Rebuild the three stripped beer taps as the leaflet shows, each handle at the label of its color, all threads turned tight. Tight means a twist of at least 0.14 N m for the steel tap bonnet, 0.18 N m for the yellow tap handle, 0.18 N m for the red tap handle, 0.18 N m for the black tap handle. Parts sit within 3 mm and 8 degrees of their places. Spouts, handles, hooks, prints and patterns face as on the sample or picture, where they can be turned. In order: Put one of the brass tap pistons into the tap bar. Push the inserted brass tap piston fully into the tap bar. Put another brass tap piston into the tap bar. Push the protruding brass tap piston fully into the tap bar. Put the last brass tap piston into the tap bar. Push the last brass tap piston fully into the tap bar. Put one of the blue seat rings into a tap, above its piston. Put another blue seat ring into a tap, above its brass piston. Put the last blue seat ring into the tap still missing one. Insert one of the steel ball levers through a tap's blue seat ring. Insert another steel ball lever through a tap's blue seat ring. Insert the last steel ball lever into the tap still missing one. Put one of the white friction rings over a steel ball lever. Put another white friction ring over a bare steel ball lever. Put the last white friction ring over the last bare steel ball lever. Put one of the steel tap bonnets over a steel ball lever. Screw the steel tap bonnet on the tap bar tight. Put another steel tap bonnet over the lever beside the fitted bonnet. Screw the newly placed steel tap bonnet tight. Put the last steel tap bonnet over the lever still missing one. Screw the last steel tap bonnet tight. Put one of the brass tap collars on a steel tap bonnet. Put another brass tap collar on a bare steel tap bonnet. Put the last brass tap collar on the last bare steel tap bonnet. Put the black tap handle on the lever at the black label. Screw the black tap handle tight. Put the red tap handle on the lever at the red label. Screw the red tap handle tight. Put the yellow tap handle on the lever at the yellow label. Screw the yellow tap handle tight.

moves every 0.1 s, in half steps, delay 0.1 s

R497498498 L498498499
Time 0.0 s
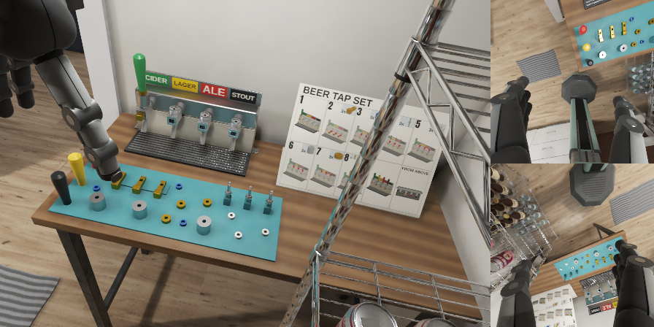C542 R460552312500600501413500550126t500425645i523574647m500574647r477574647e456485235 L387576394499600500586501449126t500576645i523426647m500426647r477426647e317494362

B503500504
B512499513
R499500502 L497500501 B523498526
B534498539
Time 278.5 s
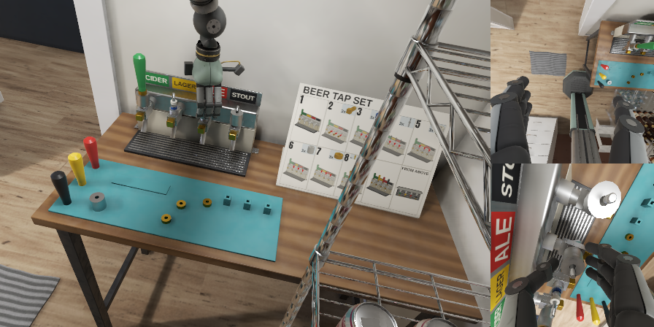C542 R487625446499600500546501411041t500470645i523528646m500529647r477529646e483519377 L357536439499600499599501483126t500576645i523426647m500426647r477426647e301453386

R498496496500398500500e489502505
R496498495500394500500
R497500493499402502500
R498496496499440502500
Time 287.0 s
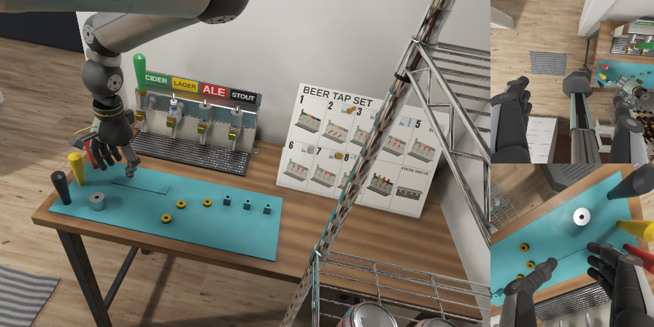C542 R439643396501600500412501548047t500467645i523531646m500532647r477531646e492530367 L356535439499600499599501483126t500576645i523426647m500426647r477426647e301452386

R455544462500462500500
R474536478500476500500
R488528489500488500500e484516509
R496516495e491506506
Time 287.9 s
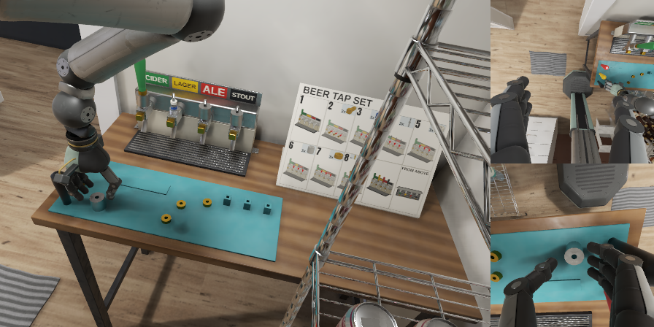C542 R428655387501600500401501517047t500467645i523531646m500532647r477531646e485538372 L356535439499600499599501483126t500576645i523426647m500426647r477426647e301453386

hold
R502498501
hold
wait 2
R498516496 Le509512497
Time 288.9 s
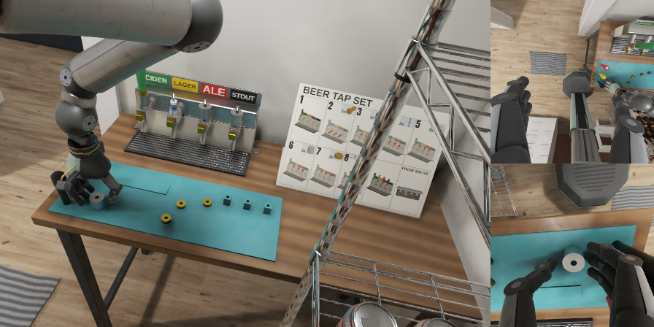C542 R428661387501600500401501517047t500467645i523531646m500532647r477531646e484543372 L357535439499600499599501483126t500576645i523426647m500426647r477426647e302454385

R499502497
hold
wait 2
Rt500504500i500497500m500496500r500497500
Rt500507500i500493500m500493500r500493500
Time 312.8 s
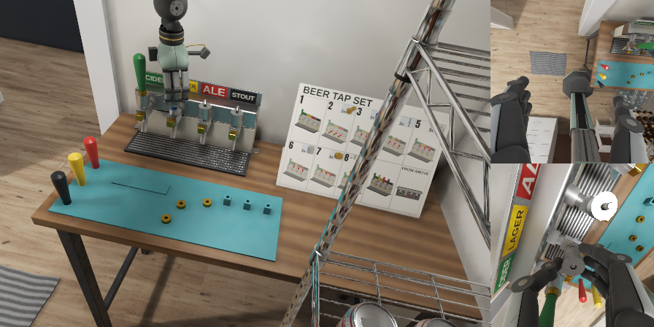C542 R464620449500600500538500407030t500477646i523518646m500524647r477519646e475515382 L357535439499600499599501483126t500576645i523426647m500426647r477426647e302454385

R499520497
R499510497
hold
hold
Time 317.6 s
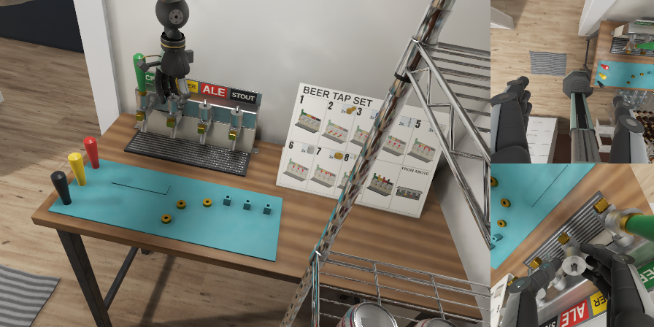C542 R465623449500600500420500559042t500472645i523524646m500531647r477524646e477523381 L357535439499600499599501483126t500576645i523426647m500426647r477426647e302454385

R498498499500398500500m500499500
R498496499500398500500i500502500m500497499
R498496499500400500500
R498498499500400500500i500501500m500498500r500501500
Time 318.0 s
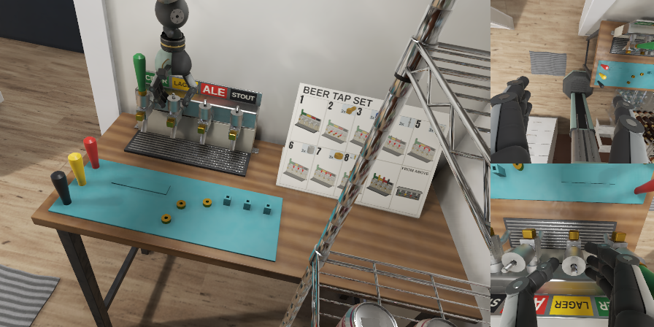C542 R465623449500600500401500487042t500470645i523528646m500530646r477528646e476518382 L356535439499600499599501483126t500576645i523426647m500426647r477426647e302454385

R498498499499398502500e486496510
R497498498499396502500e491508506
R497498498500396500500e494508505
R498498496500398500500
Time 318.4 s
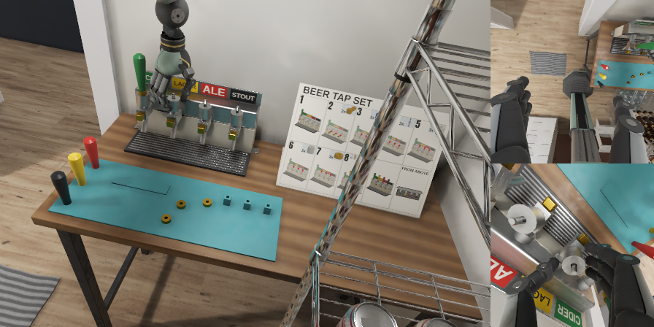C542 R465623450500600500431500428041t500470645i523528646m500529647r477528646e475517383 L356535439499600499599501483126t500576645i523426647m500426647r477426647e302454385

R498498496500398500500e492502504
R497498498500398500500e495512504
R498498496500398500500e497508505
R498498496499398502500
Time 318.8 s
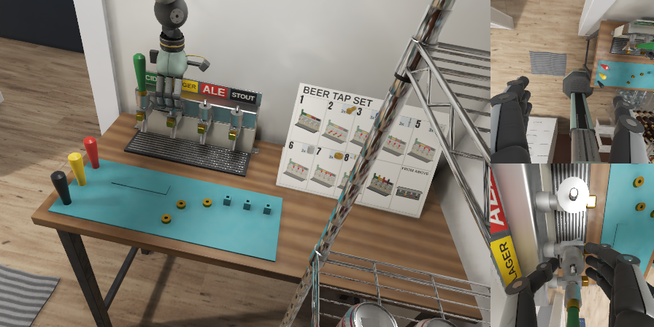C542 R465624449500600500501500400041t500470645i523528646m500529647r477528646e475517383 L356536439499600499599501483126t500576645i523426647m500426647r477426647e302454385

R498498496499398502500e491502506
R498498496502398501500e496510502
R498498496502398501500e499506502 Le507502505
R498498496500398500500e494504505
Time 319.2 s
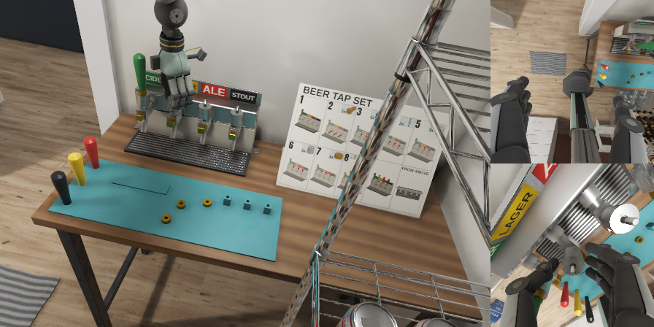C542 R464623449500600500570500428041t500470645i523528646m500529647r477528646e475517383 L356535439499600499599501483126t500576645i523426647m500426647r477426647e301453385

R499498494500404500500
R498494499500442500500
R499500494500478500500
hold
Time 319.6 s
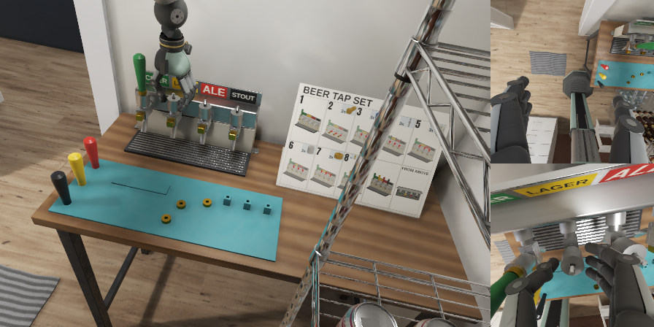C542 R464624449500600500597500476041t500470645i523528646m500529647r477528646e475516383 L356535439499600499599501483126t500576645i523426647m500426647r477426647e302454385

hold
R498498499500502500500t500502500i500499500m500498500r500499500
Rt500505500i500496500m500495500r500495500
R497498498500502500500i500492500m500495500
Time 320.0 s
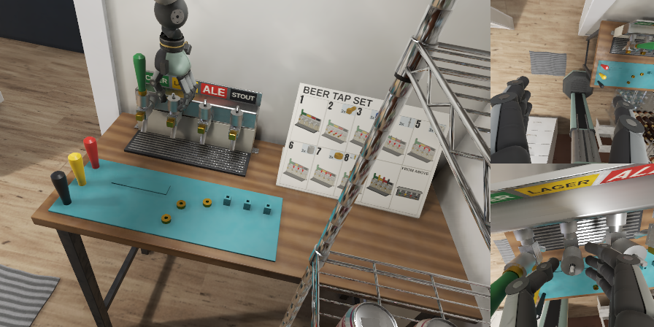C542 R464624449500600500597500476038t500471645i523527646m500527647r477527646e475516383 L357535439499600499599501483126t500576645i523426647m500426647r477426647e302454385

R497496498500504500500t500505500i500496500m500495500r500495500
R497496498500508500500t500505500i500496500m500499500r500495500
R497498498500514500500t500505500i500496500r500495500
R497498498500532500500t500503499i500499500m500496499r500499500
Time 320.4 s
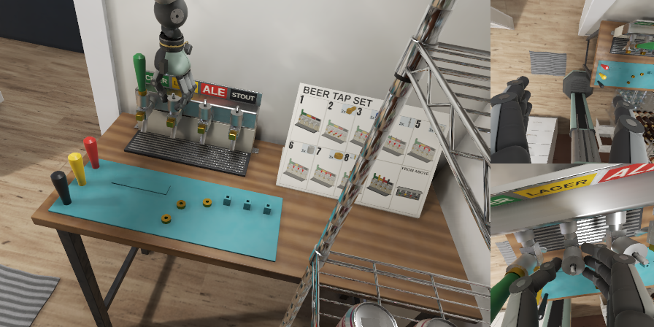C542 R464623449500600500595500470032t500476645i523521646m500526647r477521646e475516383 L357535439499600499599501483126t500576645i523426647m500426647r477426647e302454385

R499498497500550500500t500509497i500497499m500491498r500497499
R499498497501572498500t500515494i500494498m500487496r500494498
R498498499501590498500t500517493i500493498m500486496r500493497
R500498500500598500500t500517493i500493498m500484496r500493498
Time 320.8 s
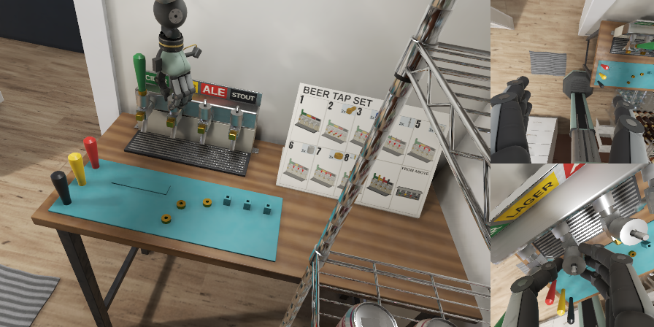C542 R464623450500600500567500426030t500479644i523516645m500527647r477516645e476520382 L356535439499600499599501483126t500576645i523426647m500426647r477426647e302454385

R503498499500600500500t500516494
R502498497501600498500m500481495
R502496497501600498500t500516494i500498500
R502498497500600500500r500499500
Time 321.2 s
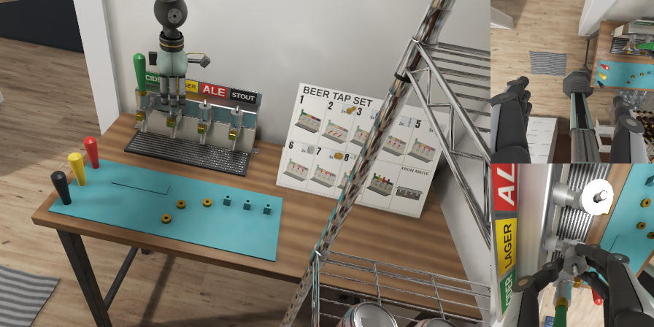C542 R464624450500600500508500400029t500480644i523513644m500527647r477512644e476524382 L356535439499600499599501483126t500576645i523426647m500426647r477426647e302454385

R502498494500602500500e493510503
R502498494501600498500t500515495i500499500
R502498494501600498500t500514495i500501500r500501500e494500505
R500498493501600498500t500513495m500482495e493496507
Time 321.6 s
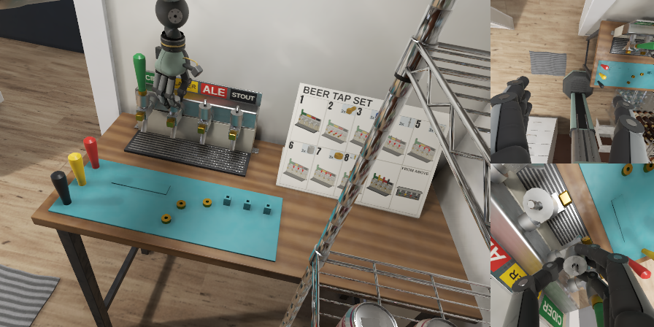C542 R465624450500600500429500429029t500480644i523513644m500527647r477511644e477526381 L356535439499600499599501483126t500576645i523426647m500426647r477426647e302454385

R499498494501598498500t500513496m500484496
R499498494501602498500t500512496m500483496r500501501e492502504
R499498494500600500500
R499498494501600498500e493500503
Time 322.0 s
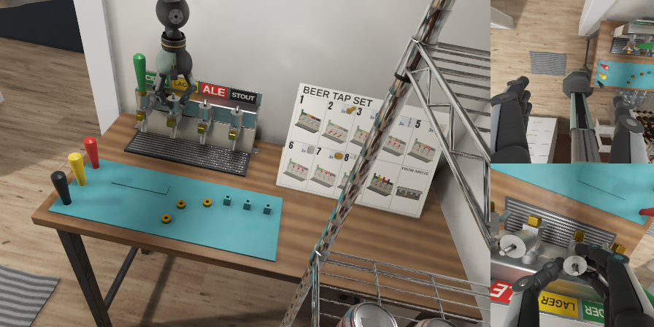C542 R466624449500600499400500496030t500480644i523513644m500527647r477513644e477526381 L357535439499600499599501483126t500576645i523426647m500426647r477426647e302454385

R497498493501602498500t500511496r500501500
R497498493501600498500i500501501e496502502
R499498494500602500500t500510497m500484496e493496503
R498498496500600500500
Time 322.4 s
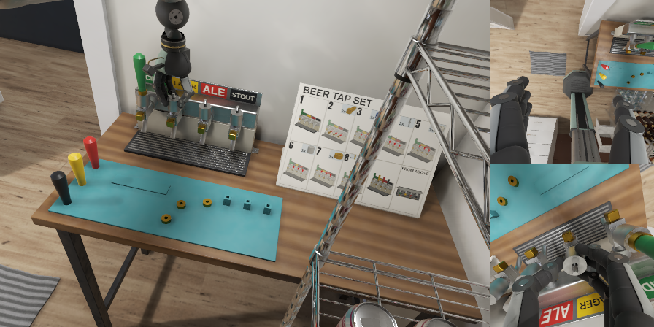C542 R466624449500600500419500558030t500480644i523514645m500527647r477513644e478526381 L357535439499600499599501483126t500576645i523426647m500426647r477426647e302454385

R496498495501594498500e495502504
R498498496501558498500
R499498497500522500500t500509497i500501500m500485496r500501500
hold
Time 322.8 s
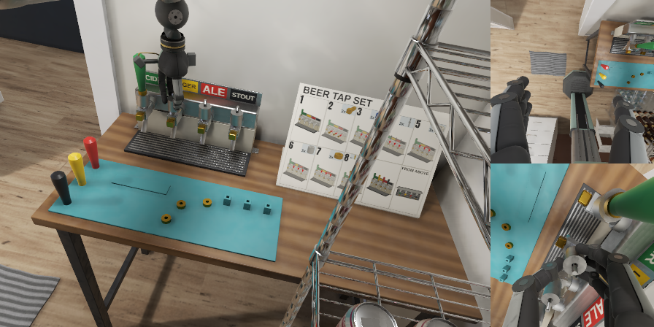C542 R465624448500600500460500592030t500479645i523514645m500527647r477514644e478526380 L356535439499600499599501483126t500576645i523426647m500426647r477426647e302454385

hold
Rt500504498m500493498
R498498499500498500500t500501500i500499500m500499500r500499500
R498498499500494500500t500499500i500501500m500501500r500501500
R498498499500488500500
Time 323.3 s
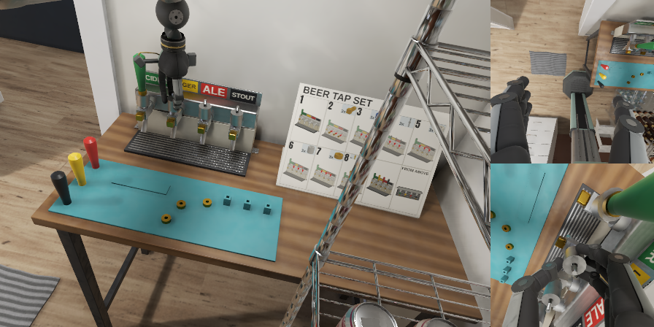C542 R465624448499600500460500592032t500478645i523514645m500527648r477514644e478526380 L356535439499600499599501483126t500576645i523426647m500426647r477426647e302454385

R498500499500476500500t500499500i500502500m500501500
R498498499500458500500i500502500m500501500r500502500
R498498499500430500500t500495500i500505501m500505500r500506501e485482511
R498498499500408500500t500492499i500511501m500505499r500511501
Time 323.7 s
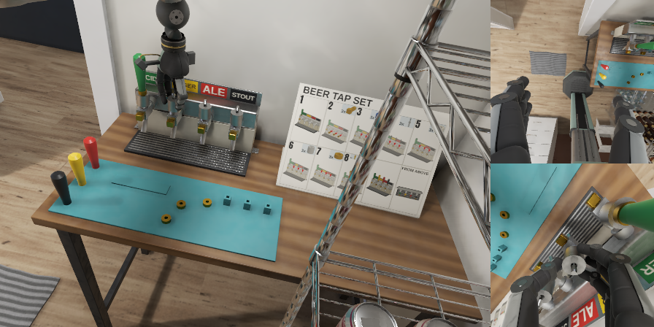C542 R465624449500600499432500573036t500476645i523517645m500529648r477517645e477524381 L357535439499600499599501483126t500576645i523426647m500426647r477426647e302454385

R498496499500400500500i500511501m500503499r500510501
R499496497500398500500t500496500m500500499r500508501
R499498497500400500500m500498500
R499498497500400500500m500497500
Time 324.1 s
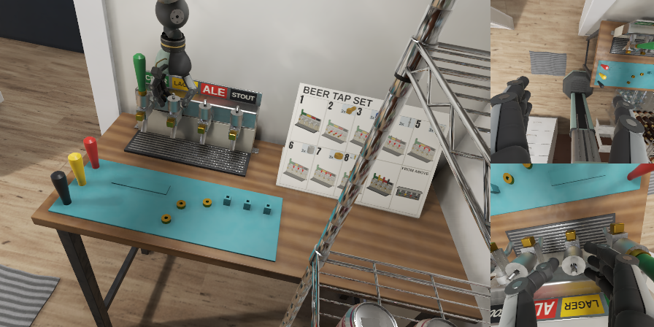C542 R465624449500600500401500516044t500470645i523527646m500532647r477527646e476520382 L356535439499600499599501483126t500576645i523426647m500426647r477426647e302454385

R498498499500398500500i500501500m500497500
R497498501500398500500e490502508
R497498498499398502500e494512505
R498498496499398502500
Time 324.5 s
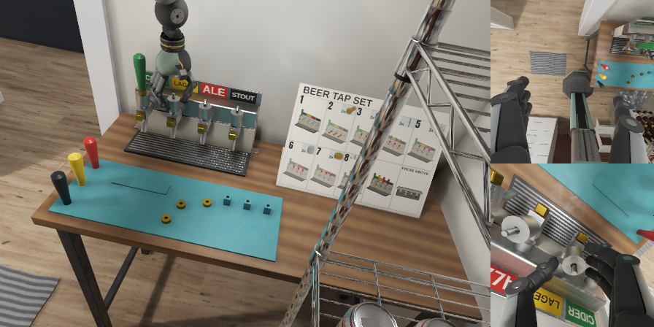C542 R465624449500600500424500435042t500469645i523528646m500529647r477528646e475518383 L356536439499600499599501483126t500576645i523426647m500426647r477426647e302454385

R497498498500398500500e491502506
R497498498500398500500e494510505
R498498496500398500500
R498498496499400502500e494504505
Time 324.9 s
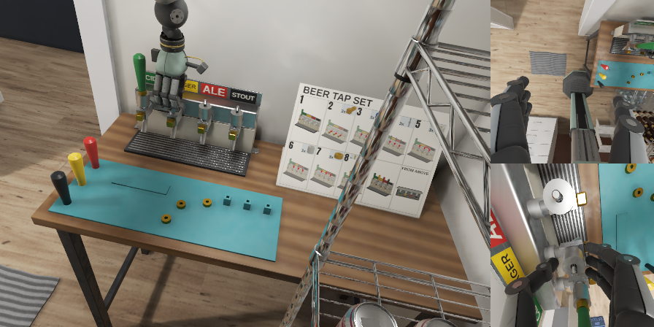C542 R465624450500600500481500402042t500469645i523528646m500529647r477528646e475518383 L356536439499600499599501483126t500576645i523426647m500426647r477426647e302454385

R497496498501398503500e496506502 Le505498506
R498498496500398500500e495506504
R498498496500398500500e492504504
R497500493499398502500e495508504 Le505504506
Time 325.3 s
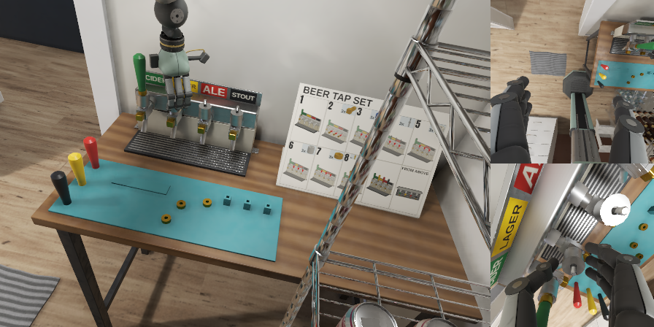C542 R464624449500600500562500422042t500469645i523528646m500529647r477528646e475517383 L357536439499600499599501483126t500576645i523426647m500426647r477426647e302454384

R499496497502396501500
R499496497502406501500e495498504
R497500493500442500500
R498498496500480500500
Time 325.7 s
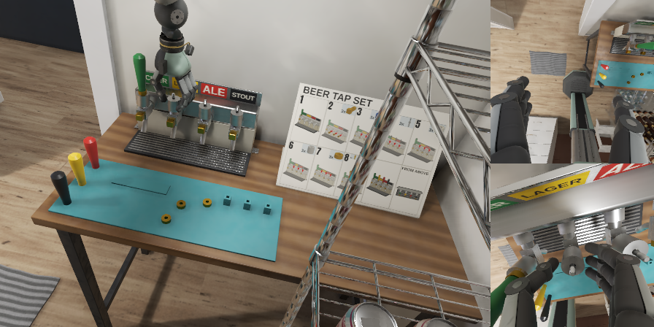C542 R464624449499600500596501472042t500469645i523528646m500529647r477528646e475517383 L356535439499600499599501483126t500576645i523426647m500426647r477426647e302454385

hold
hold
Rt500502500i500499500m500498500r500499500
R499498497500502500500t500505500i500496500m500494500r500496500
Rt500509500i500492500m500495500r500492500
